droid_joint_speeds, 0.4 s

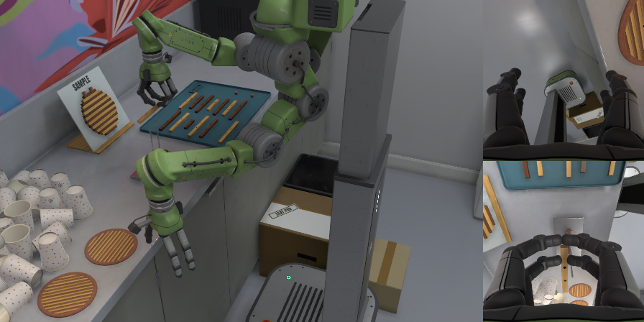R joints -33 23 67 27 109 160 -37, 519 86 194, 0 -1 -100, -100 1 0, 0, tips 18 -8 130, 18 5 130, -18 12 131, -18 -10 130. L joints 62 -32 80 60 127 139 -145, 251 518 42, 0 0 -100, 87 -50 0, 126, tips 18 74 147, 18 -74 147, -18 -74 147, -18 74 147. Torso joints 775. Base. Camera -308 1288 940, 34 -75 -56, -92 -40 -3

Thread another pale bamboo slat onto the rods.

[-0.04, 0.02, -0.03, 0.01, 0.00, 0.00, 0.03, 1.00, 0.000, -0.003, -0.001, 0.000, 0.000, 0.000, 0.000, 0.000, 0.000, 0.000, 0.000, 0.000, 0.00, 0.00, 0.00, 0.00, 0.00, 0.00, 0.00, 0.00, 0.000, 0.000, 0.000, 0.000, 0.000, 0.000, 0.000, 0.000, 0.000, 0.000, 0.000, 0.000, 0.000, 0.000, 0.000, 0.000]
